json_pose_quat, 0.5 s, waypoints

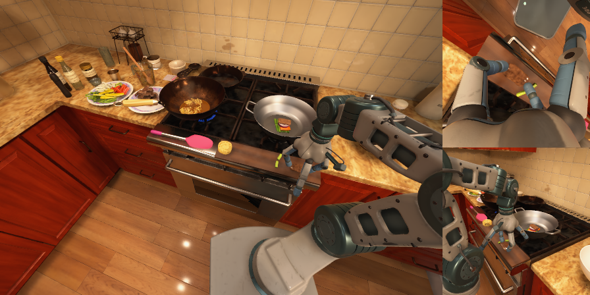R 356 -137 993, 1 0 -100, 40 91 0, 52, tips 0 -34 158, 114 0 146, 0 37 158, -114 0 147. Base. Camera 16 161 1530, 63 -2 -78, -3 -100 0
{"arm": {"position": [0.356, -0.137, 0.993], "rotation": [0.004, 0.207, 0.978, 0.001], "gripper": 0.052, "thumb": [0.000, -0.034, 0.158], "index": [0.114, 0.000, 0.146], "middle": [0.000, 0.037, 0.158], "ring": [-0.114, 0.000, 0.147]}, "base": [0.000, 0.000, 0.000]}

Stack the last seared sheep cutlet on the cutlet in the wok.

{"arm": {"position": [0.355, -0.137, 0.995], "rotation": [0.002, 0.214, 0.977, 0.000], "gripper": 0.038, "thumb": [0.000, -0.032, 0.157], "middle": [0.000, 0.032, 0.157]}, "base": [0.000, 0.000, -0.001]}
